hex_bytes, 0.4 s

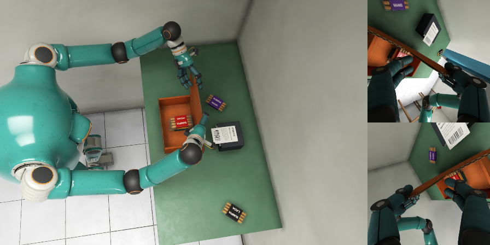R 120 1047 385, 22 67 71, -37 73 -58, 64, tips 0 -41 145, 12 40 146, -12 40 146. L 95 1048 553, 41 68 -61, 53 -72 -45, 64, tips 0 41 145, 12 -40 147, -12 -40 147. Base. Camera 2116, 5 94 35, 100 -5 0

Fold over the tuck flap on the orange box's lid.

7478C17E99027EB4C38E48008548008007C38008007CA80074C73A7EB6F47F8B418E98007B07F980083E7F98008387F9800800800
